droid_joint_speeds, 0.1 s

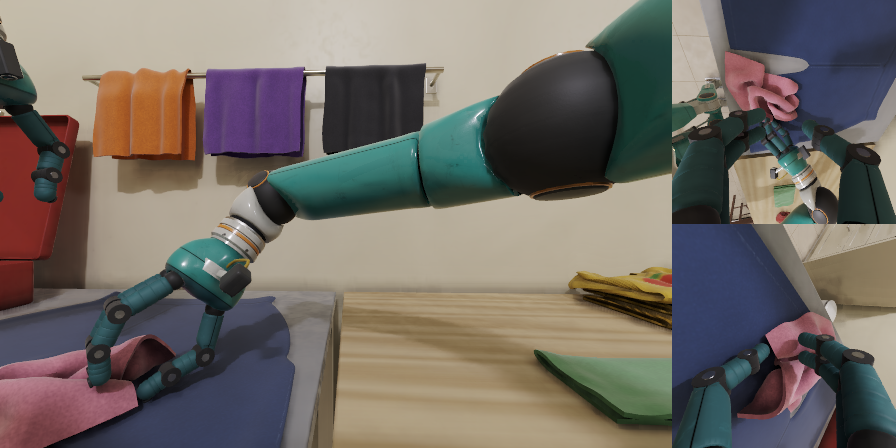R joints 114 9 -76 48 126 -76 -82, 437 232 817, -49 44 -75, -56 50 66, 32, tips 0 -25 146, 12 24 147, -12 24 147. L joints 112 110 -64 114 -65 88 35, 441 363 994, 16 -16 -98, 99 3 15, 40, tips 0 29 145, 12 -28 147, -12 -28 146. Torso joints 365. Base. Head 6 0. Camera 182 9 959, 100 10 0, 10 -100 0

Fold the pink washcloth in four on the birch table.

[0.00, -0.02, 0.00, 0.04, -0.02, 0.04, 0.05, 0.75, 0.000, 0.000, 0.000, 0.000, 0.000, 0.000, 0.000, 0.000, 0.000, 0.00, 0.00, 0.00, 0.00, 0.00, 0.00, 0.00, 0.68, 0.000, 0.000, 0.000, 0.000, 0.000, 0.000, 0.000, 0.000, 0.000, 0.000, 0.000, 0.000, 0.00, 0.00, 0.00]
